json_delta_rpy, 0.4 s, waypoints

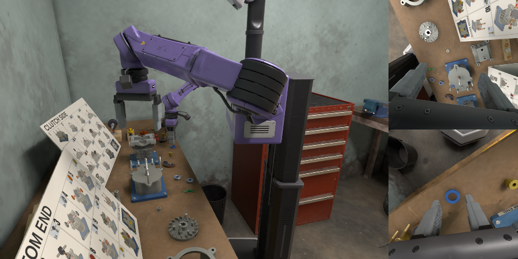R 400 -220 46, 0 0 -100, 10 100 0, 45. L 419 330 318, 0 0 -100, 99 -17 0, 94. Base. Camera 248 964 534, 3 -94 -34, -100 -3 -1

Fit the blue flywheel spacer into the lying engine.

{"right": {"position": {"x": -0.7, "y": -1.7, "z": -35.8}, "rotation": {"roll": 0.0, "pitch": 0.1, "yaw": 0.0}}, "left": {"position": {"x": 0.0, "y": -0.3, "z": 0.2}}, "base": {"forward": -0.2, "left": 0.0, "turn_left": 0.0}}
